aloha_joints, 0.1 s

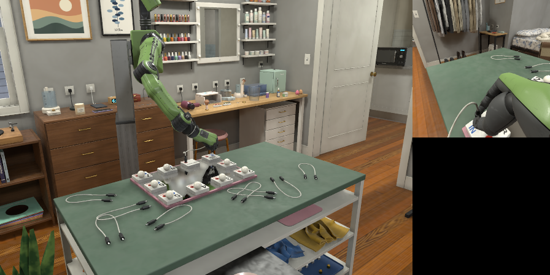R joints -43 67 62 33 110, 279 -580 905, 28 47 -83, 87 -50 1, 0, tips 16 36 124, 17 58 125, 7 45 62, -10 43 55. Torso joints 839. Base. Camera -98 -2019 1415, 23 93 -29, 97 -24 -2
[-0.758, 1.170, 1.076, 0.580, 1.926, 0.00, 0.016, 0.036, 0.124, 0.017, 0.058, 0.125, 0.007, 0.045, 0.062, -0.010, 0.043, 0.055, 0.839, 0.000, 0.000, 0.000]

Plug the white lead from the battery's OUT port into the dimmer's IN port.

[-0.749, 1.157, 1.079, 0.562, 1.923, 0.00, 0.017, 0.047, 0.121, 0.018, 0.048, 0.121, 0.007, 0.045, 0.062, -0.010, 0.043, 0.055, 0.839, 0.000, 0.000, 0.000]
